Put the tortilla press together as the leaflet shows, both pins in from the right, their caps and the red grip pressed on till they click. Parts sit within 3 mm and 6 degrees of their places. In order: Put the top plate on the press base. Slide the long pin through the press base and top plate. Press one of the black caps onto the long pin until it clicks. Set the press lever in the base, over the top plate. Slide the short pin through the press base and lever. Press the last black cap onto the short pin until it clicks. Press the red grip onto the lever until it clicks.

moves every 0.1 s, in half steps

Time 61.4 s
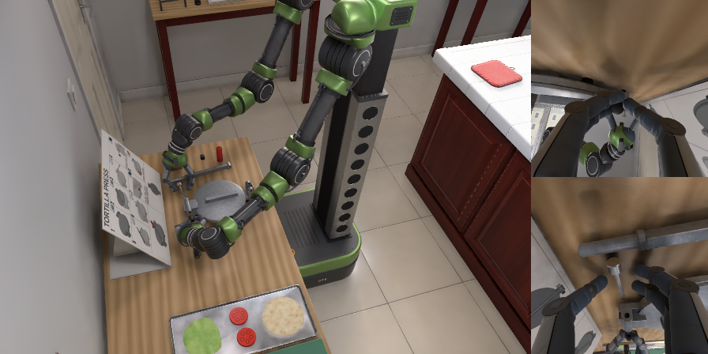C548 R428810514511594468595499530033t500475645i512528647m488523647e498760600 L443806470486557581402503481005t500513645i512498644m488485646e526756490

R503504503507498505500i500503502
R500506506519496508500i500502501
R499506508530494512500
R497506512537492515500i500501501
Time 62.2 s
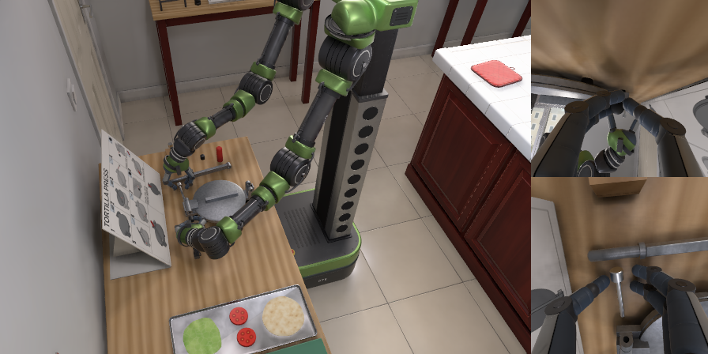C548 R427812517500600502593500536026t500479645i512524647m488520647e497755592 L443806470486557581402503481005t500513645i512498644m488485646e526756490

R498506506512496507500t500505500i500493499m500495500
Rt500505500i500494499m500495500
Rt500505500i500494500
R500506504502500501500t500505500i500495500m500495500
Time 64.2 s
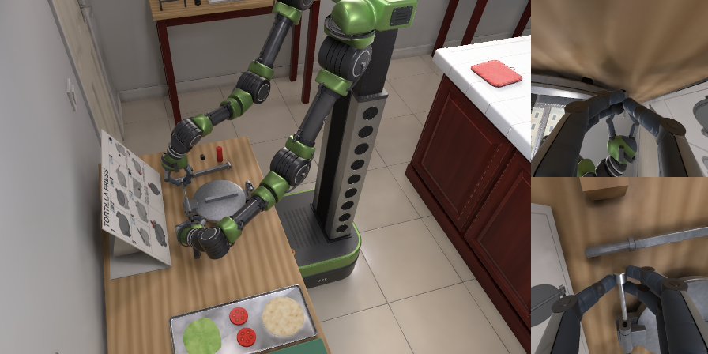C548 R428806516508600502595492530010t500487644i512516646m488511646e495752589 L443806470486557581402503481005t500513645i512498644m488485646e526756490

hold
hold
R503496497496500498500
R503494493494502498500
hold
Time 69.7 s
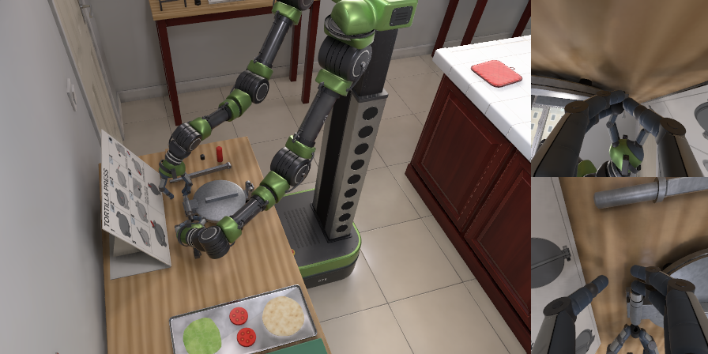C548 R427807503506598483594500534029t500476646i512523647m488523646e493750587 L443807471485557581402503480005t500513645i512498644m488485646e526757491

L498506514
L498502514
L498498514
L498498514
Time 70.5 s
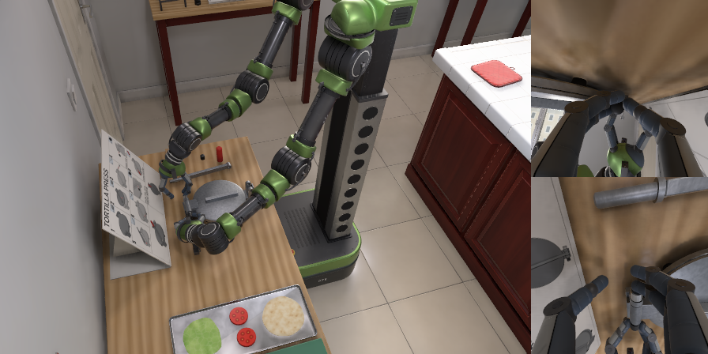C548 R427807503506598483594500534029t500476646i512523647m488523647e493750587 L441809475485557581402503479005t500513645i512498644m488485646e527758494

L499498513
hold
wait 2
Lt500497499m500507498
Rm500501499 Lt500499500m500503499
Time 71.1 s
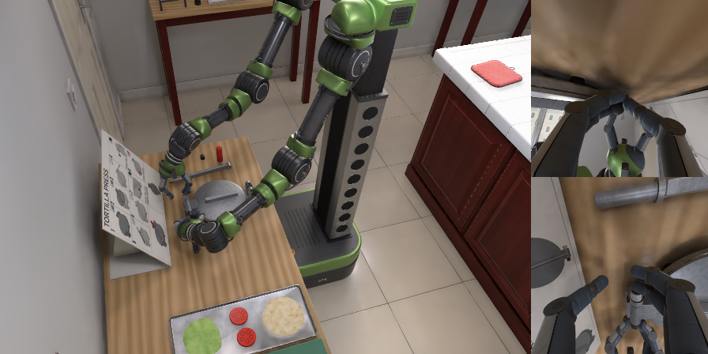C548 R427807503506598483594500534029t500476646i512523647m488523647e493750587 L441809476484557581402503479005t500513645i512498644m488484646e527759495

L503498503t500501500i500499500m500499500
Lt500502500i500497500m500498500
Lt500503500i500496500m500497500
Lt500504500i500495500m500496500
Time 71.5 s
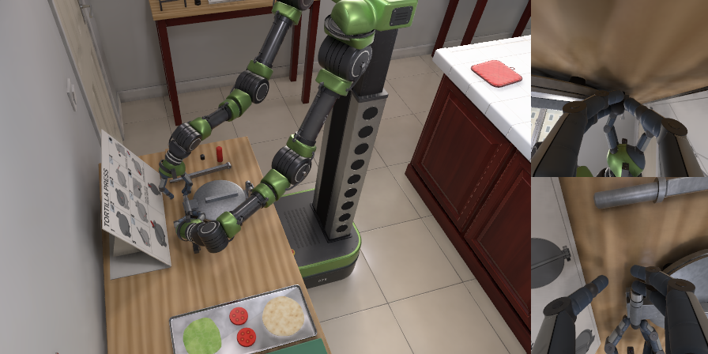C548 R427807503506598483594500534030t500476646i512523647m488523646e493750587 L441809476485557581402503479008t500515645i512497644m488483646e527759495

Rm500500501 Lt500509500i500483502m500492500
Li500484502m500495500
Li500487501m500498500
Rm500499500 Li500493501
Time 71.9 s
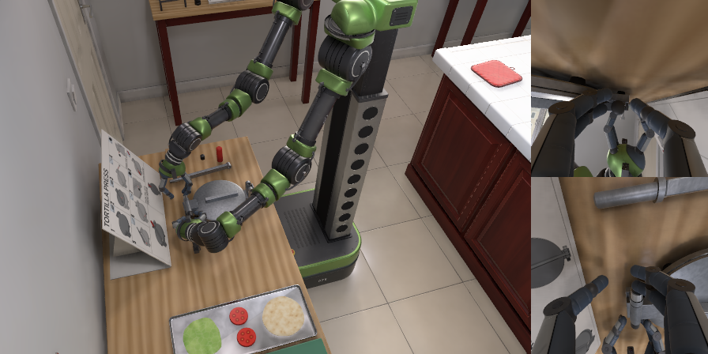C548 R427807503506598483594500534030t500476646i512523646m488523647e493750587 L441809476485557581402503479028t500523645i512481646m488476647e527759495

hold
hold
L504496502498500499500
L504494502490500498500
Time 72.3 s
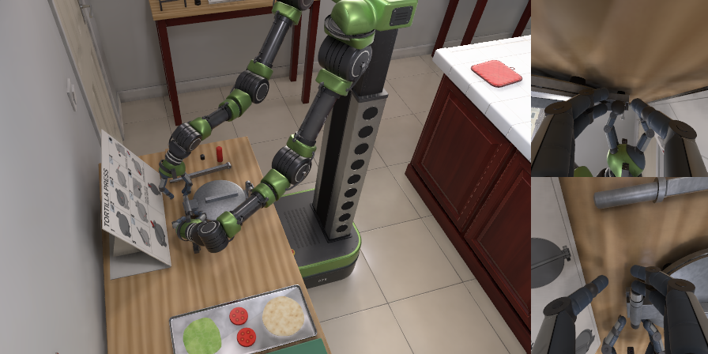C548 R427807503506598483594500534030t500476646i512523647m488523647e493750587 L441808476485558580402503479030t500524645i512477647m488477647e528759495

L504492500480502496500
L503490497464504494500
L502488494451504493500
L503486493439506490500
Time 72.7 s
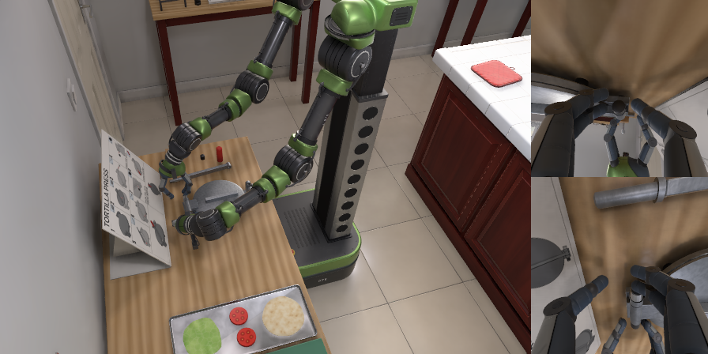C548 R427807503506598483594500534030t500476646i512523647m488523647e493750587 L442808475488574566402502480030t500524645i512477647m488477647e529761499

L504484491433506490500
L503486493431506489500
L501488492435506491500
L495490491443506492500
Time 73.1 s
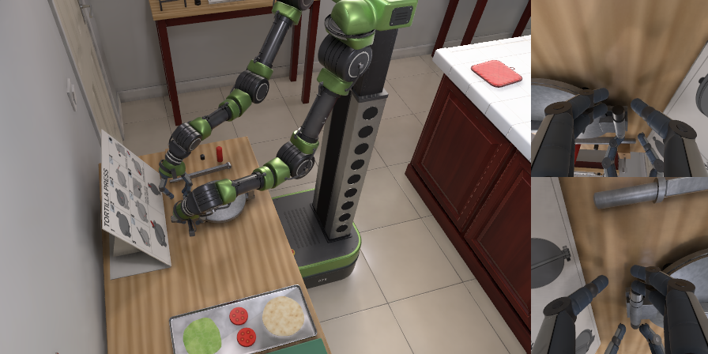C548 R427807503506598483594500534030t500476646i512523647m488523647e493750587 L442806473494593537402501483030t500524645i512477647m488477647e531765507

L488494493455504495500
L475500498472502495500
L465506505
R503498497 L469506513
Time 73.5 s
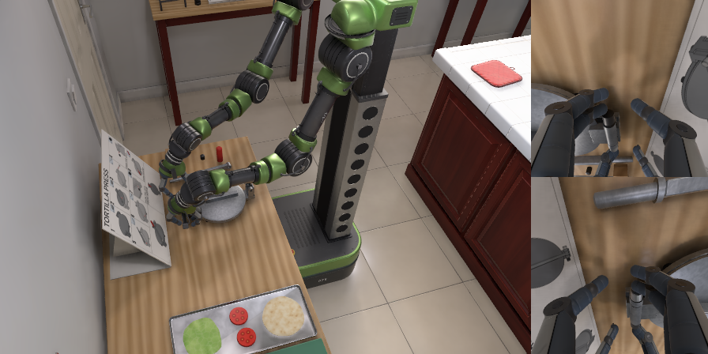C548 R427807503506598483594500534030t500476646i512523647m488523647e493749587 L439806471498598517401501484030t500524645i512477647m488477647e530765509

R506500491 L480502518
R508500486 L489500521
R508500480 L494500526m500503500
R511498474 L492502529
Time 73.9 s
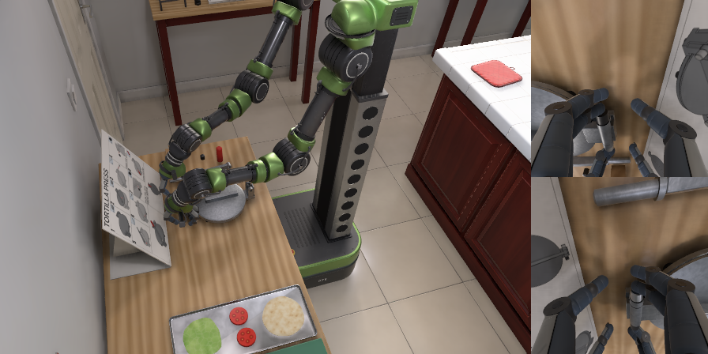C548 R427807502506599485594499534029t500476646i512523647m488523646e493749586 L436807472499599516401501485032t500524645i512477647m488473647e528764510

R513498468 L493504534m500505500
R514498465m500500501 L491504537504498502500m500507499
R515498463 L491506539m500509499
R517496464 Lm500510499
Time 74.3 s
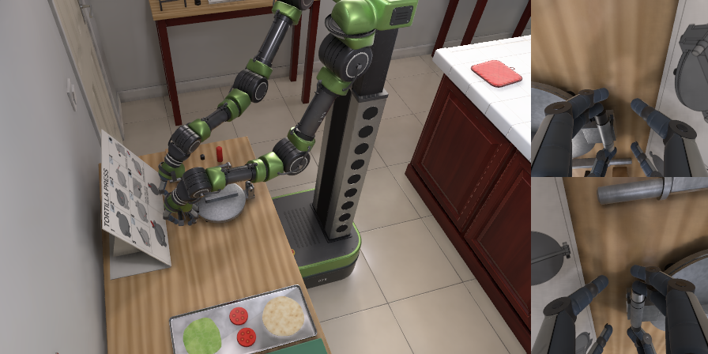C548 R427808502507599486593499536030t500476646i512523646m488524646e492747584 L436806473499599514401500487033t500524645i512477647m488471647e528764510

R501498503500500500500t500499500 L501498503500500500500m500512499
Lm500513499
Lm500514498
Rm500499501 Lm500512498
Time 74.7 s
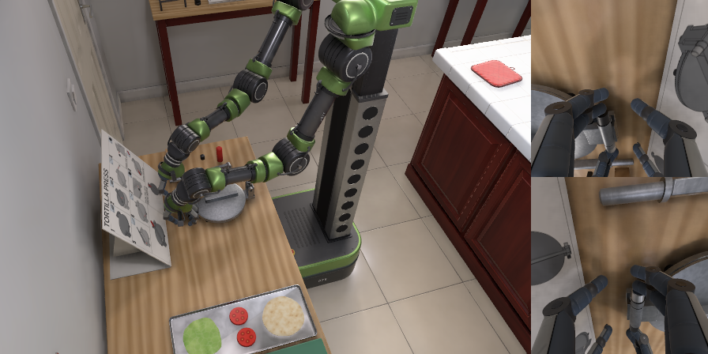C548 R427807502507599487593498537031t500475646i512523647m488524647e492747585 L436806472499599514401501489031t500524645i512477647m488475647e527764510

R503500499
Rm500499501 Lm500511497
R500490504497504501500
R500474515493508501500i500501500 Lm500511497
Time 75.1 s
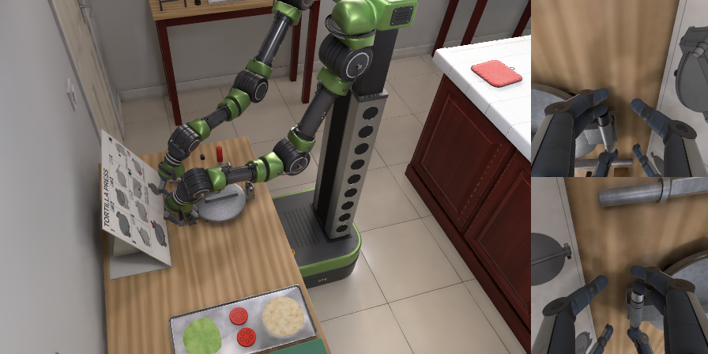C548 R427807502507599487593499536031t500475646i512523646m488524647e492747585 L436806472499599514401501488030t500524645i512477647m488476647e528764510

R500450528490514498500m500499500 Lm500511497
R500430537489520489500m500499499
R504432543487528480500 Lm500507498
R507454546482538469500m500501499 Lm500506498
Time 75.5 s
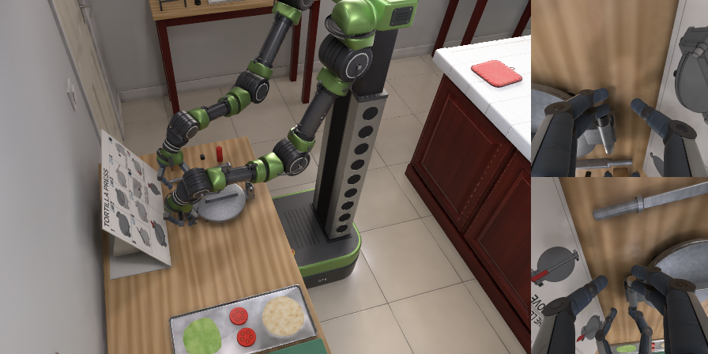C548 R427797507511597478597495524031t500475646i512524647m488523647e493752589 L436806472499599514401501487028t500524645i512477647m488480646e528764510

R511478548481546462500 Lm500505498
R511490548479552457500 Lm500504498
R512492546479552457500
R512494546477552456500 Lm500503498
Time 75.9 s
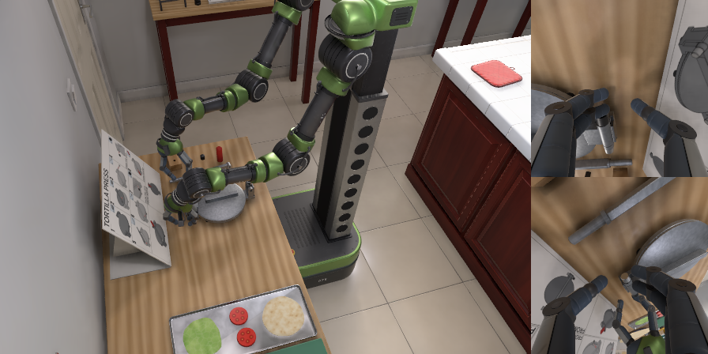C548 R429795515524589461596472497031t500475646i512524647m488524647e493755596 L436807472499599514401501487029t500524645i512477647m488480646e528764510

R514494546478552459500 Lm500503499
R514494546479552457500 Lm500503499
R516494545479552457500 Lm500503499
R514494545477552456500 L500498504m500502499
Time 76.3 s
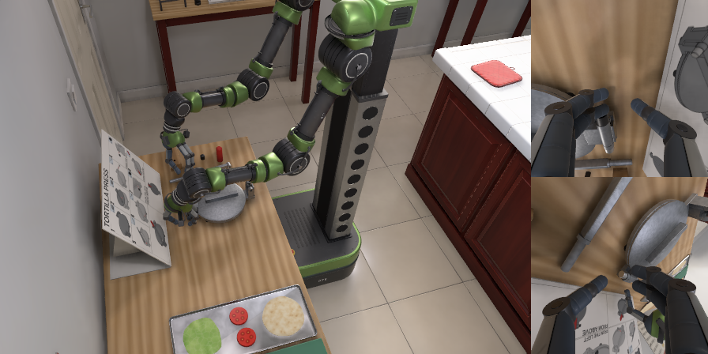C548 R431793521530575441581447474031t500475646i512524647m488524647e494759604 L436807472499599514401501487029t500524645i512477647m488479646e528764510

R516496545476552458500 Lm500502500
R515494547476552458500 Lm500502500
R515494547478552459500 L503490499504496502500m500501500
R516494545478552459500 L507480492507492503500i500501500m500502500
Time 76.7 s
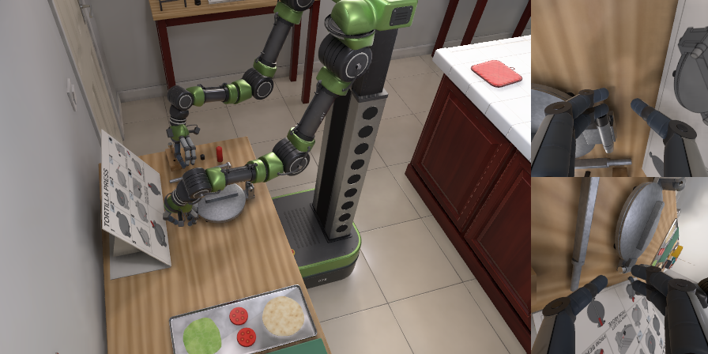C548 R434792529525559423554426461031t500475646i512524647m488524647e498764612 L436806472498599515401500487029t500524645i512477647m488478646e528764510

R517494544476552458500 L510460496507498505500t500498499i500503499
R519496544477552456500 L515436510502510505500t500493498i500506498m500505499
R519496544477552456500 L517436544494530504500t500488496i500510497m500508498
R519496544477552456500 L520456579490548504500t500501501i500498501m500498501
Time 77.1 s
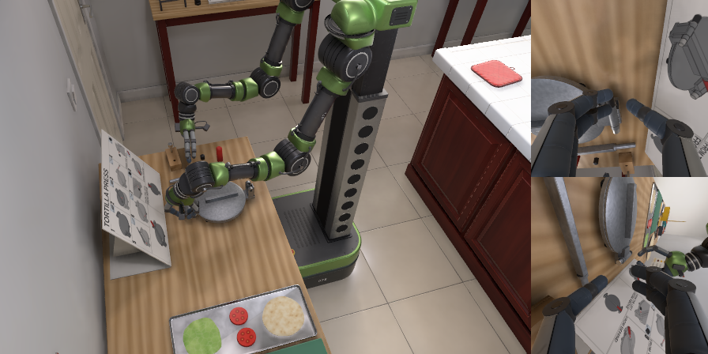C548 R436791535511542410521411460032t500475646i512524647m488524647e506769621 L438797475497599515400498495015t500516643i512484645m488484645e529764509

R519494544478552459500 L519482607487560506500
R520494542478552459500 L520494620486566507500
R518494542478552459500 L521498625485568509500
R518494542477552456500 L521500623485568509500
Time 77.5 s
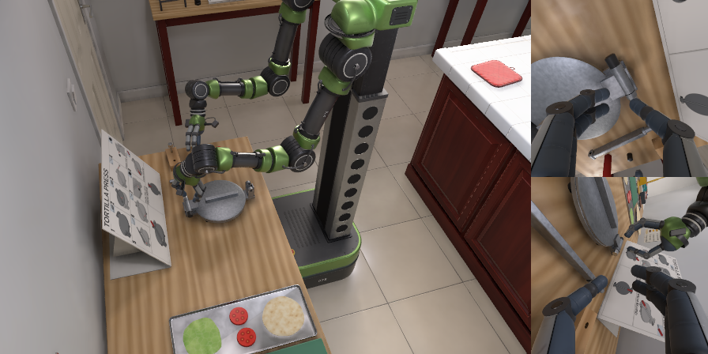C548 R438790542491530405487405471032t500475646i512524647m488524647e516772628 L441796495497600507406495533027t500522645i512479647m488479647e534768517

R514496540479550455500 L521500623485568509500
R512498539480548453500 L520500622486568507500
R504502538483546450500 L520500622486568507500
R499506539485544446500 L520500622486568507500
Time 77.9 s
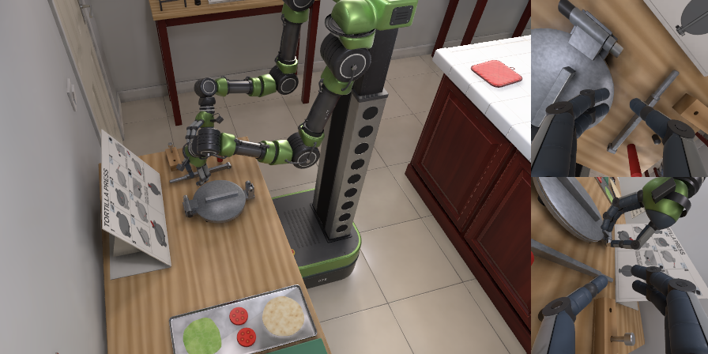C548 R439790549471525408454412490032t500475646i512524647m488524647e525773633 L444796515493600500427495568027t500522645i512478647m488479647e539770523

R493510538488540444500 L521500614486564507500
R489514537492538441500 L521500603488558508500
R486516535492534439500 L516500584491548507500
R482516534492534439500 L513500564494536504500
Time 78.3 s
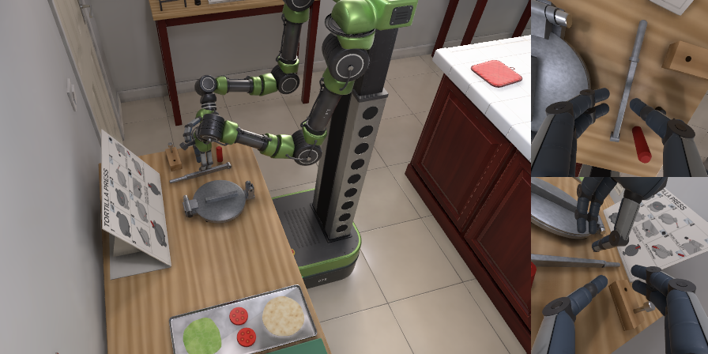C548 R437793556461532414426433508032t500475646i512524647m488524647e527774634 L447796532488599495453499588027t500522645i512478647m488479647e542771528

R482518534492532439500 L508500540497524503500
R482518534492532439500
R481518536493532437500 L501500507500504500500
R479516535493532437500
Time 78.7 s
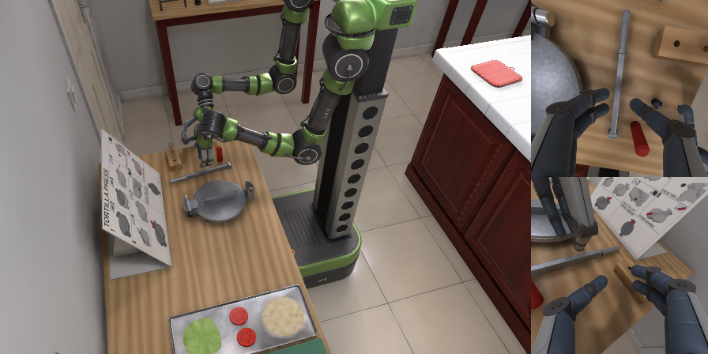C548 R433796562459544420410465527032t500475646i512524647m488524647e524773634 L447796536487599495460499592027t500522645i512478647m488479647e542771529

R480516533494530441500 L502498501
R484514530494528446500
R488512523496524457500
R491508518498518469500
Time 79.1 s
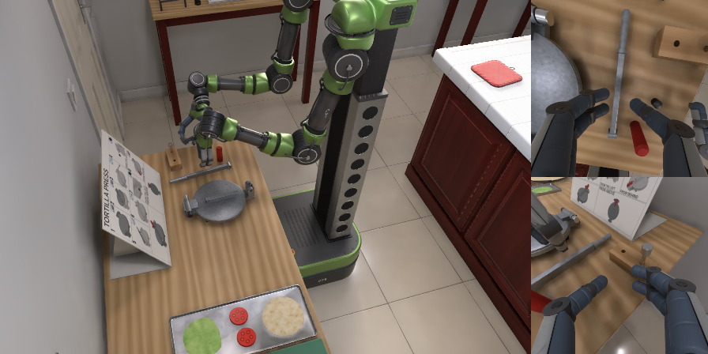C548 R430799567461554425409494542032t500475646i512524647m488524647e521773634 L447796536487599495460500592027t500522645i512478647m488479647e542771529

R495504511497510480500
hold
R501500503500502496500
hold
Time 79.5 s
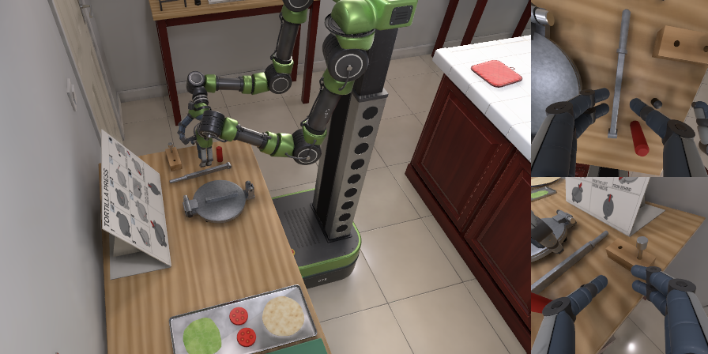C548 R430799568463556426411501545032t500475646i512524647m488524647e520773634 L447796536487599495460500592027t500522645i512478647m488479647e542771529

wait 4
R503500499 L503500499
hold
hold
R503498499 L503500499
hold
hold
L503498499
R502490501e498490499 L502490501e500490500
